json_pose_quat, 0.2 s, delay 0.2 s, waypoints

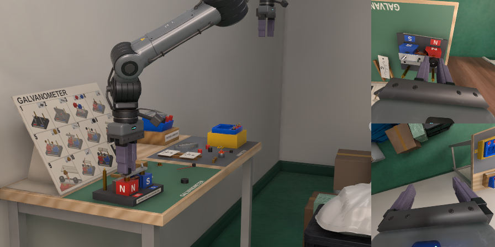R 392 -526 428, 0 0 -100, 0 100 0, 94. L 310 648 92, 0 0 -100, 2 100 0, 22. Base. Camera -483 1720 452, 49 -85 -18, -87 -50 1
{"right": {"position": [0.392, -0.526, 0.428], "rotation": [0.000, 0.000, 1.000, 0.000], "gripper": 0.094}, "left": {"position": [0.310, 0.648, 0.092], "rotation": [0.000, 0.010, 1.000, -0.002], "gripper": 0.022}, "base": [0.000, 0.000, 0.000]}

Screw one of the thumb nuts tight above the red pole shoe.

{"right": {"position": [0.393, -0.525, 0.427]}, "left": {"position": [0.309, 0.649, 0.091], "rotation": [0.001, 0.253, 0.968, 0.001], "gripper": 0.000}}
